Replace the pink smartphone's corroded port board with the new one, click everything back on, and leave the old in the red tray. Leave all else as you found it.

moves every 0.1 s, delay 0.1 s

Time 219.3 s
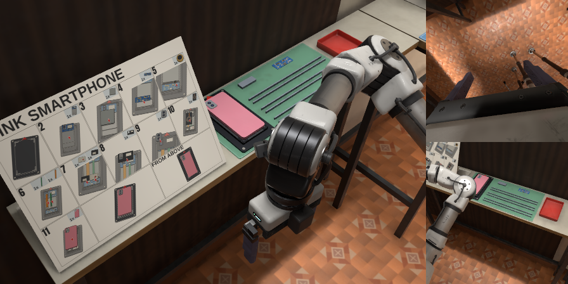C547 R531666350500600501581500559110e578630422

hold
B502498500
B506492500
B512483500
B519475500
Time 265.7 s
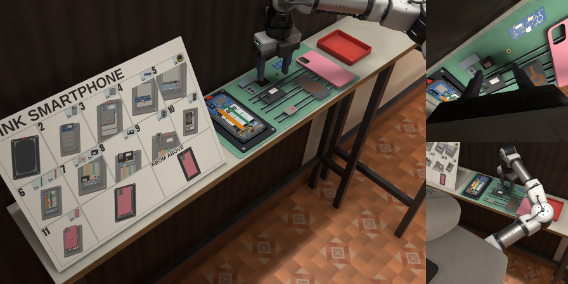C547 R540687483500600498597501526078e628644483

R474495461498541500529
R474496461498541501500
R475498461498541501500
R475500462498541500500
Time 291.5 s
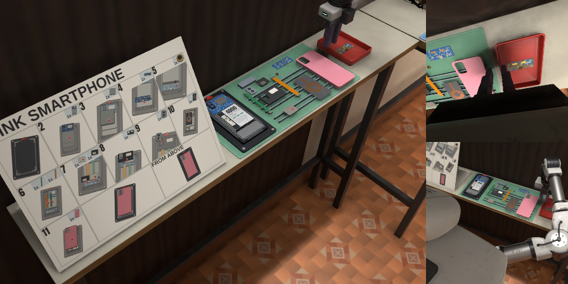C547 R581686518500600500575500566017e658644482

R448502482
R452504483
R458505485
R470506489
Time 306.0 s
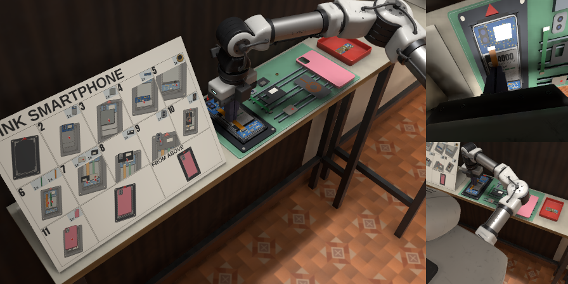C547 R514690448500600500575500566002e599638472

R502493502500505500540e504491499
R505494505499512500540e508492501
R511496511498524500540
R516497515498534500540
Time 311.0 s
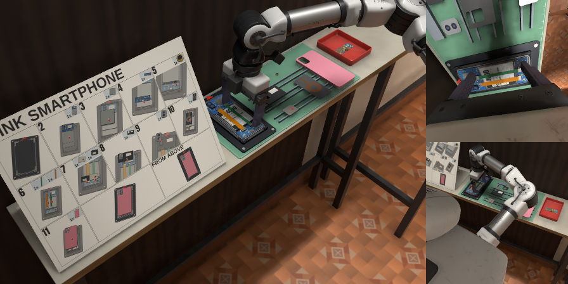C547 R520691453495600496566501425099e610632475

R500501500
R500500500
R500499500500500500514
R500499500500500500506
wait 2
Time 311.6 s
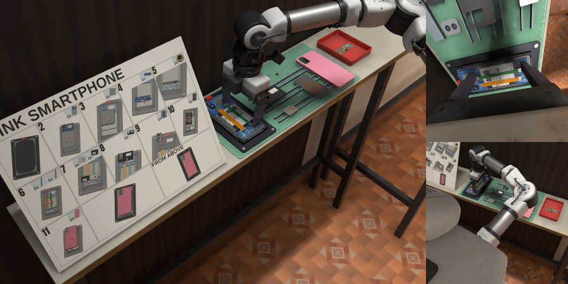C547 R520691453495600496566501425100e610632475

hold
hold
hold
hold
R500497500
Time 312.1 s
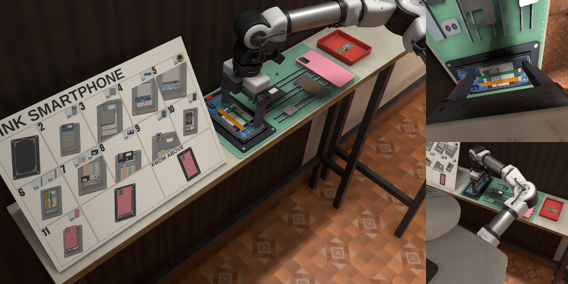C547 R520691453495600496566500425105e610632475

R500494500
R499494499
R499498498
hold
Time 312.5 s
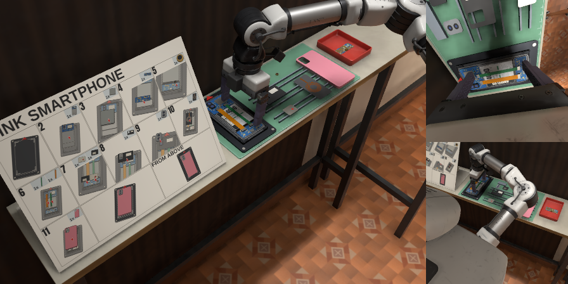C547 R520689453495600496566501425105e610631475

hold
R500500500500500500475
hold
hold
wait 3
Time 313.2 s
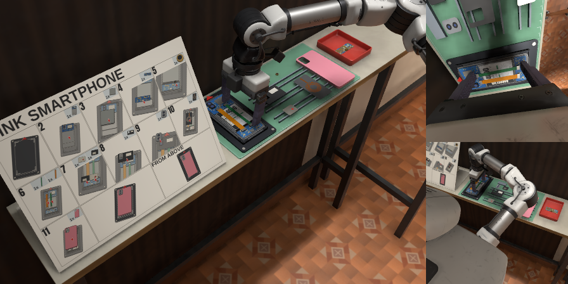C547 R520689452495600496566500425091e610631475

hold
R500502500
R500503500
R500504500
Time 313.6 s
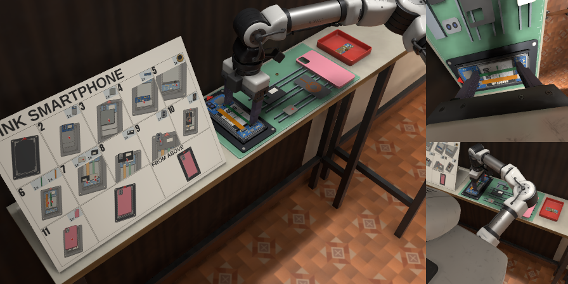C547 R520690452495600496566500425080e610631475

R500504500
hold
hold
hold
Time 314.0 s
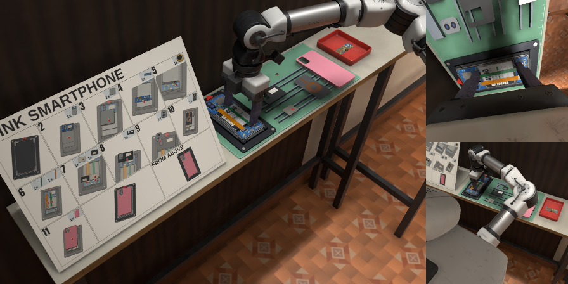C547 R520691452495600496566500425080e610632475

R500497500
R500493501500499500500
R503492505500495500500
R508493512500488500460
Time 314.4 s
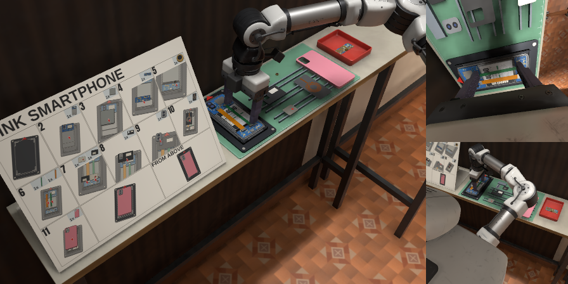C547 R520689453495600496568500427080e610631475

R515495523501476500460
R522496533502466500460
R526497538502460500460
R527498539502459499460
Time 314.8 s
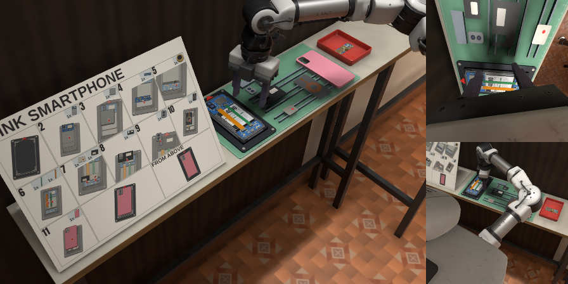C547 R528687465497600496592502462049e619634479

R526500539502459499469
R525501539502459500500
R526503539502459500500
R526504539503460500500
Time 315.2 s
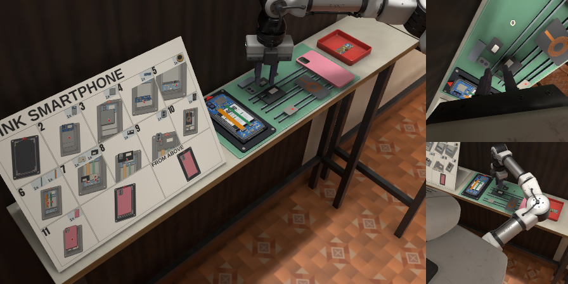C547 R538687479499600497599502512019e626638481

R524505535502462499500
R521506531502467499500
R514507523501476500500
R509507515501485500500
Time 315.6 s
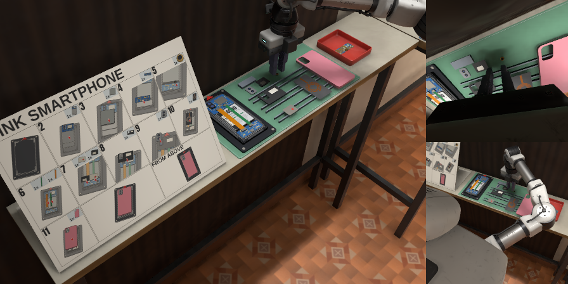C547 R547689494500600499579500561018e635643483

R504506507501492500500
R502505502
hold
hold
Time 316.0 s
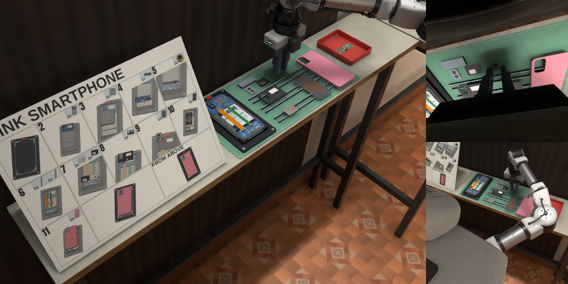C547 R549691495500600500575500566018e637644484

hold
R499504500
R499509500
R500510500
R500507500
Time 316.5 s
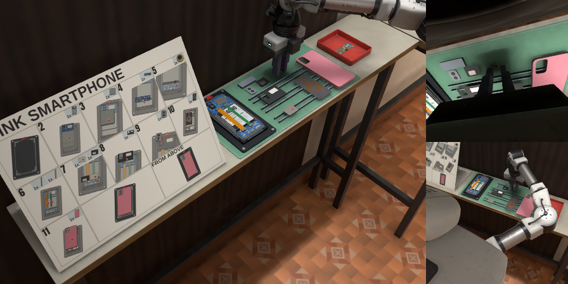C547 R548694495500600500575500566018e637645484

R500504500
hold
R500501500
R500500500500500499490
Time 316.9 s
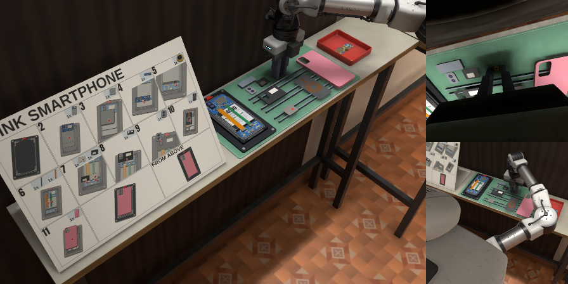C547 R548695495500600500575500566018e637646484

hold
R500500500500500500500
hold
hold
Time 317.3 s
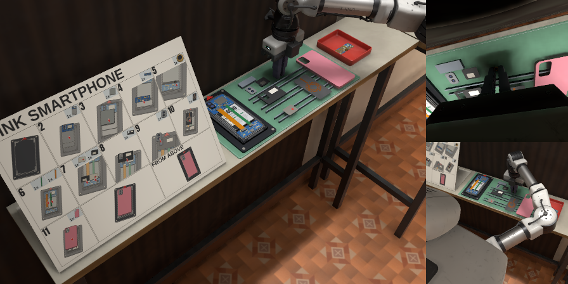C547 R548695495500600500575500566008e636646484

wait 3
R500494500
R500489498
R497487492500498500500
R494489483500495500500
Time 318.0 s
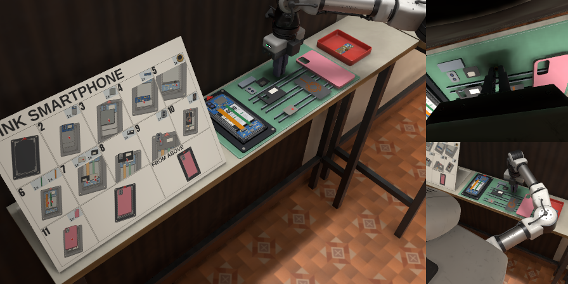C547 R548692495500600500575500566008e636644484

R488490466500490500500
R484489450500486500500
R481490442500484500500
R481492441499483500500
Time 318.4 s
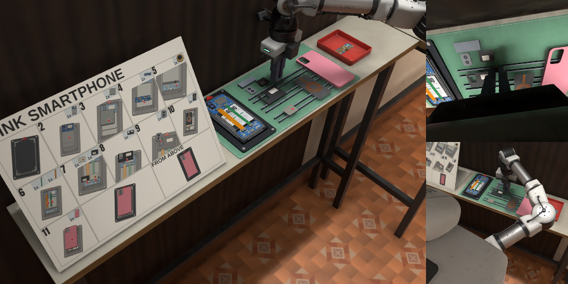C547 R543688479500600501564499577008e630641483

R481496441499483500500
R481498442500483500500
R482501446500485500500
R485503453499487500500
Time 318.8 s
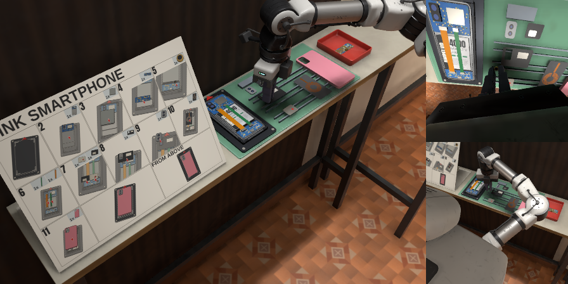C547 R535686456500600501544499590008e618640480

R489505466499490500500
R493506479500494500500
R497507490500497500500
R499506497
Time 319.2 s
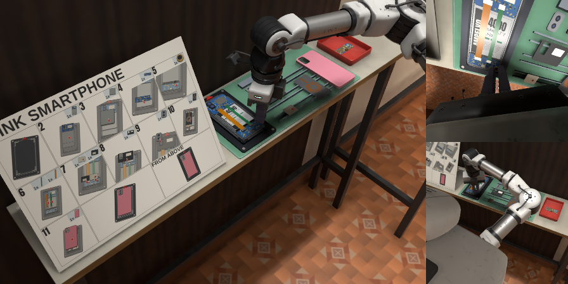C547 R531688443500600501532499595008e612641479

R500505500
R500503501
R500502500
R500502500
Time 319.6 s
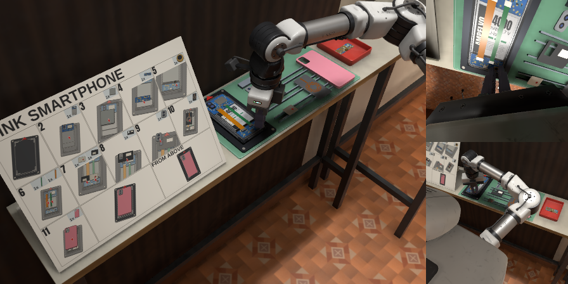C547 R531690443500600500532500595008e612642479

R500502500
R500502500500500500505
hold
hold
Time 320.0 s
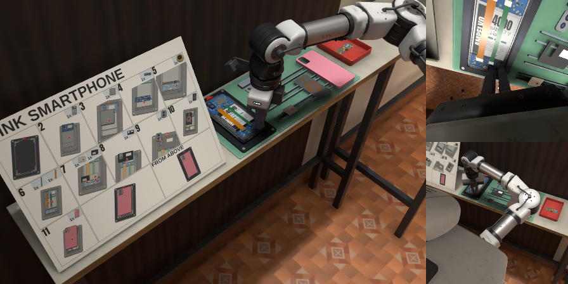C547 R531691443500600500532500595008e612642479

hold
hold
hold
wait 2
R500496500
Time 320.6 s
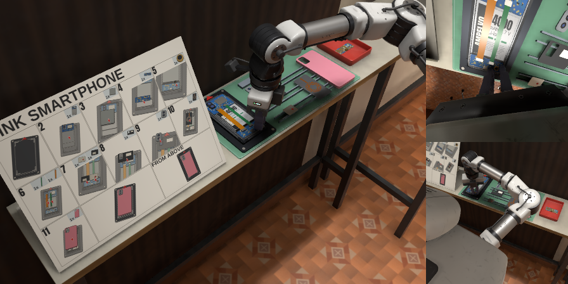C547 R531691443500600500532500595013e612642479

R500494501
R501495506
R502499511
R501501509
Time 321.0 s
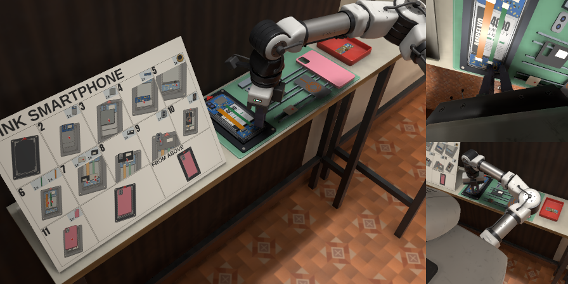C547 R532689445500600500532500595013e613641479

R500503503
R500504500
R500504500
hold
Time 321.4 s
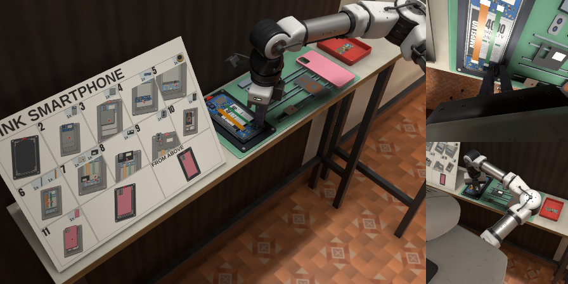C547 R532690446500600500532500595013e614642479

hold
R500501500
hold
hold
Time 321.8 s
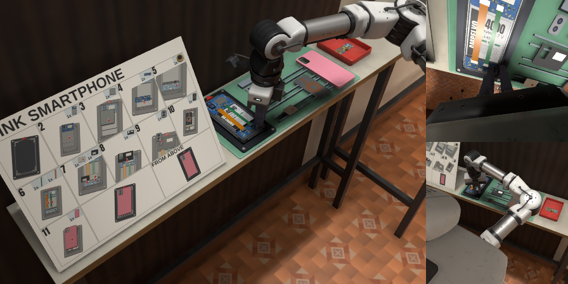C547 R532691446500600500532500595013e614642479

R500497500
R500493501500501500525
R501491508500503500500
R503493517500506500500
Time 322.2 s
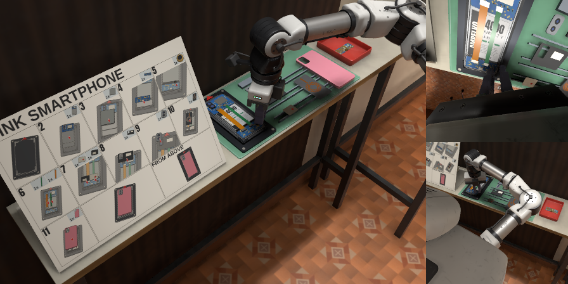C547 R532688447500600500534500594013e614641479

R506495534500512500500
R508496548500518500500
R510499557500522500500
R510502557500522500500
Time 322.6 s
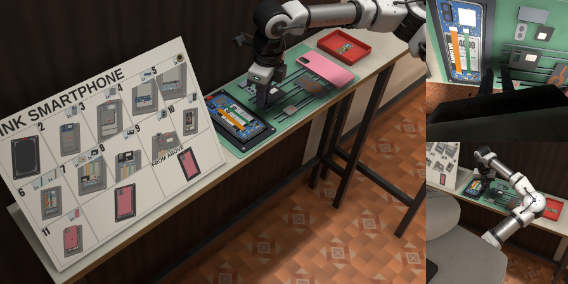C547 R535687464500600500554500584032e621641481

R510505553500520500500
R508506546501517500500
R506507534501512500500
R503507521500508500500
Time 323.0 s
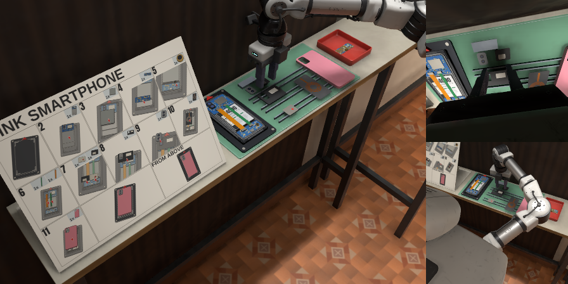C547 R538689483500600500573500569038e626642482

R502507510500504500500
R501505503
hold
hold
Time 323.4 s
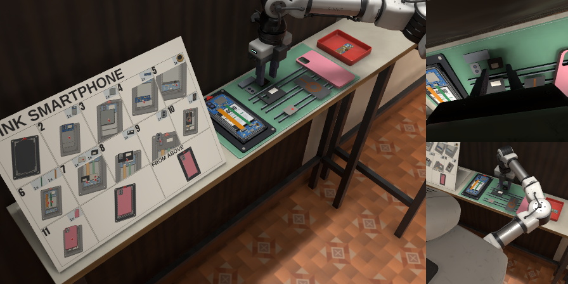C547 R539691486500600500575500566038e627643483

hold
R499504500
R499508500
R500509500
R501506500
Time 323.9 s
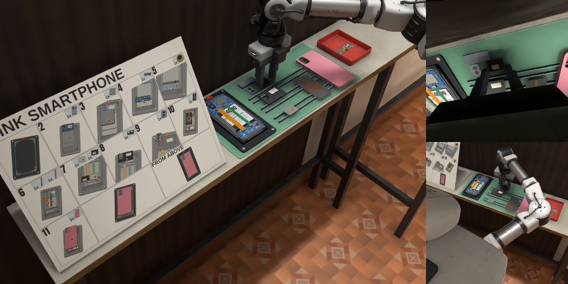C547 R538694486500600500575500566038e627644483

R500503500
R500502500
hold
R500501500500500500490
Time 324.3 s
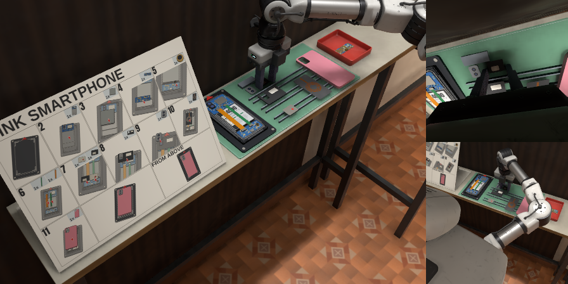C547 R538695486500600500575500566038e627645483

hold
hold
hold
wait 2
R500494500
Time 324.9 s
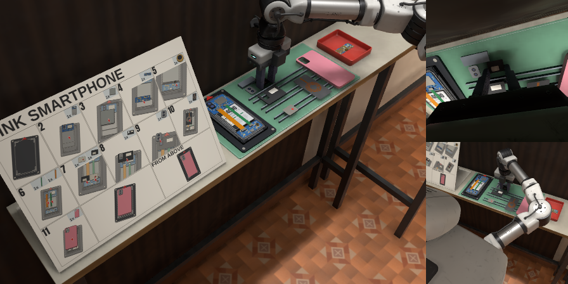C547 R538695485500600500575500566032e627645483

R500488499
R498487492
R495489483
R490490467
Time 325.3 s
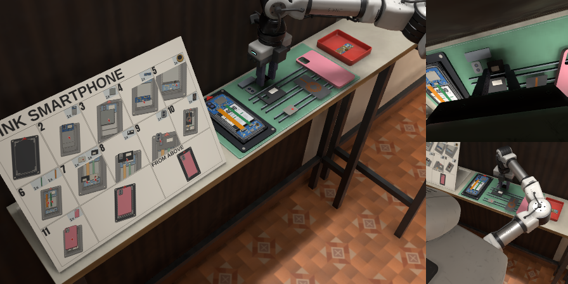C547 R538690482500600500575500566032e626642482

R486489452
R483491444
R483493443
R483496444
